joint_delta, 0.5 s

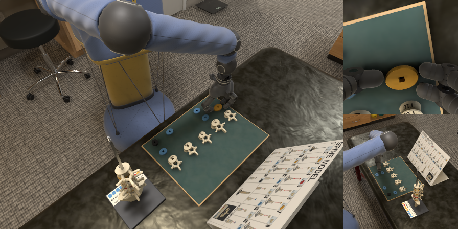R joints 105 -11 -115 103 -60 8 112, 537 277 682, 0 0 -100, -1 100 0, 45, tips 0 -34 159, 15 33 160, -15 33 160. Torso joints 521. Base. Camera 1097 -186 1551, -56 23 -79, 41 91 -3

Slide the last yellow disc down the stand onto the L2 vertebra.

R500499499500500500500474t500507499i500492500m500492500 B500500500
